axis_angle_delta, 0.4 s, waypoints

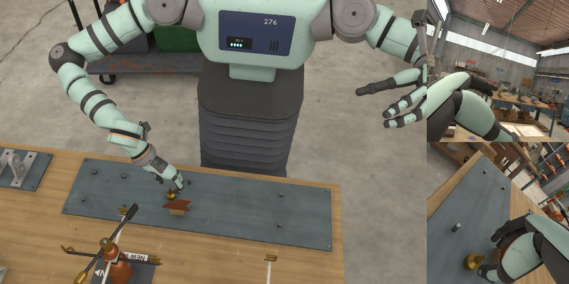R 393 -184 67, 0 0 -100, 32 95 0, 37, tips 13 15 104, 20 65 105, 5 64 106. L 505 196 565, 34 -89 -29, -88 -20 -42, 81, tips 13 10 103, 18 -89 104, 3 -89 105. Base. Camera 943 23 997, -61 -9 -79, -15 99 0

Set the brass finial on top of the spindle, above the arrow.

right position: 0.1 0.0 -5.4; rotation: -0.11 0.84 -0.53 0.1; gripper: 3.7; thumb: 0.0 0.1 0.0; index: 0.0 0.0 0.0; middle: 0.0 0.0 0.0
left position: 0.0 0.0 0.0; rotation: 0.60 0.80 0.02 0.1
base: 0.0 0.0 0.0
